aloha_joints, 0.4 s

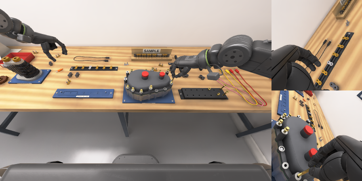R joints 118 71 -113 125 98 -43 -2, 455 -178 1030, 12 9 -99, 58 80 14, 0, tips 12 34 104, 20 43 105, 6 48 106, -8 36 47, -18 35 43. L joints 110 73 -96 95 97 -65 0, 543 361 1071, 0 -1 -100, -92 39 0, 46, tips 13 -10 104, 20 -69 105, 5 -68 105, -8 -34 55, -18 -33 50. Torso joints 688. Base. Head 0 53. Camera 127 0 1350, 60 0 -80, 0 -100 0
[1.917, 1.269, -1.683, 1.659, 1.700, -1.131, -0.001, 0.57, 0.013, -0.010, 0.104, 0.020, -0.069, 0.105, 0.005, -0.068, 0.105, -0.008, -0.034, 0.055, -0.018, -0.033, 0.050, 2.068, 1.242, -1.977, 2.190, 1.716, -0.743, -0.038, 0.00, 0.012, 0.034, 0.104, 0.020, 0.043, 0.105, 0.006, 0.048, 0.106, -0.008, 0.036, 0.047, -0.018, 0.035, 0.043, 0.688, 0.000, 0.000, 0.000, 0.002, 0.921]

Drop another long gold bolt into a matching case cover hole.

[1.917, 1.269, -1.683, 1.659, 1.700, -1.131, -0.001, 0.57, 0.012, -0.010, 0.104, 0.020, -0.069, 0.105, 0.005, -0.069, 0.105, -0.008, -0.033, 0.055, -0.018, -0.032, 0.050, 2.042, 1.245, -1.989, 2.196, 1.683, -0.718, -0.031, 0.00, 0.012, 0.043, 0.101, 0.019, 0.041, 0.105, 0.005, 0.040, 0.102, -0.008, 0.036, 0.047, -0.018, 0.034, 0.043, 0.688, 0.000, 0.000, 0.000, 0.001, 0.921]
